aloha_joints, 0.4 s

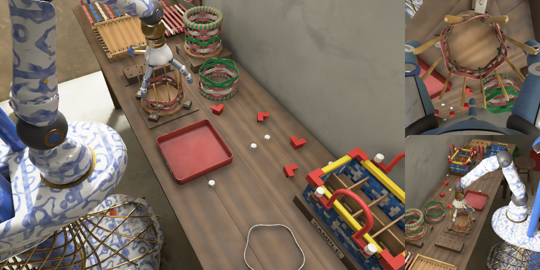R joints -21 17 3 113 -3 49 1, 439 157 115, 3 -1 -100, 91 40 2, 142, tips 0 -96 137, 83 48 138, -83 48 138. Torso joints 475. Base. Camera 195 -593 757, 29 56 -77, 88 -48 -1
[-0.363, 0.299, 0.049, 1.972, -0.046, 0.852, 0.022, 1.00, 0.000, -0.096, 0.137, 0.083, 0.048, 0.138, -0.083, 0.048, 0.138, 0.475, 0.000, 0.000, 0.000]

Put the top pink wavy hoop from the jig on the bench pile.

[-0.366, 0.375, 0.046, 2.016, -0.056, 0.728, 0.033, 1.00, 0.000, -0.096, 0.137, 0.082, 0.048, 0.138, -0.083, 0.047, 0.138, 0.475, 0.000, 0.000, 0.000]
